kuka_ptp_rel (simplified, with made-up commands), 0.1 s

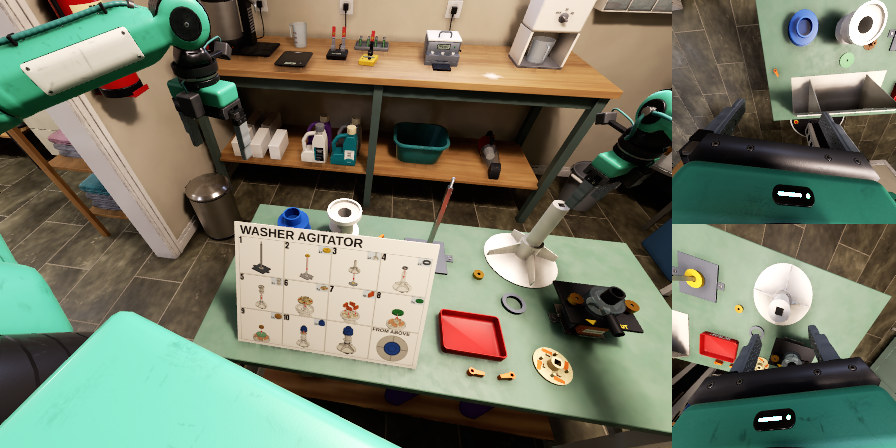R joints 94 30 -97 53 -83 83 -20, 792 -294 269, 6 6 -100, 68 -74 0, 70. L joints 117 74 -101 108 102 -102 35, 501 439 391, -1 0 -100, -1 -100 0, 110. Torso joints 650. Base. Camera 130 32 700, 63 27 -73, 39 -92 0

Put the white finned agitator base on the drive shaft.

R: PTP_REL {A1 -0.14, A2 -2.95, A3 -0.55, A4 -3.93, A5 -0.24, A6 1.52, A7 -1.70}
